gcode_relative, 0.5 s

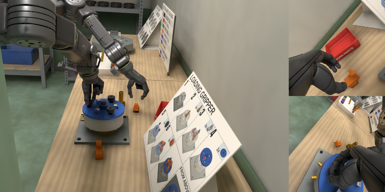R 441 4 982, -4 -18 -98, 24 95 -19, 21, tips 14 23 104, 20 57 105, 5 57 104, -8 33 51, -17 33 46. L 623 158 934, 1 2 -100, -99 15 0, 32, tips 13 -17 104, 20 -62 105, 5 -61 105, -8 -34 56, -18 -32 50. Base. Camera 538 -916 1447, 10 90 -43, 99 -8 7

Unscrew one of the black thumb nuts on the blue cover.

T1 G91 G1 X-0.9 Y-0.4 Z0.1 A0.4 B0.0 C55.6 S6.7
T1 M100 (thumb) -0.6 -3.8 1.8
T1 M100 (index) 0.2 2.3 0.8
T1 M100 (middle) 0.0 1.6 1.1
T1 M100 (ring) 0.1 -0.2 -2.2
T1 M100 (little) -0.3 -0.1 -1.2
T2 G91 G1 X0.0 Y0.0 Z0.0 A0.0 B0.0 C0.0 S32.3
